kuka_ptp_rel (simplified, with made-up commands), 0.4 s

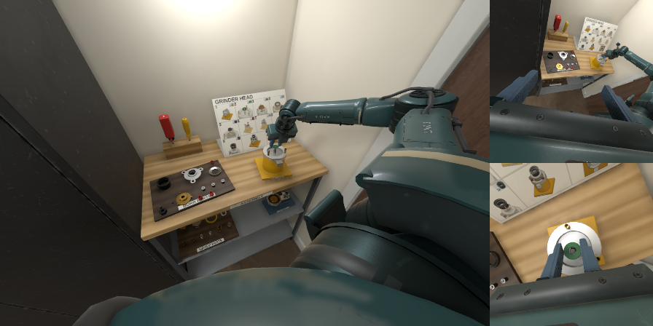R joints 104 80 -120 93 -108 56 48, 483 -533 148, 36 -20 -91, -47 -88 1, 29. L joints 114 64 -40 121 -60 91 44, 295 182 587, 54 -59 -60, -60 -77 21, 110. Torso joints 489. Base. Head -38 42. Camera 95 -52 573, 58 -46 -67, -62 -78 0

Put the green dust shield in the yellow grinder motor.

R: PTP_REL {A1 -1.32, A2 -0.42, A3 -0.38, A4 -0.43, A5 -0.46, A6 -1.58, A7 0.68}
R: GRIP(25.1)
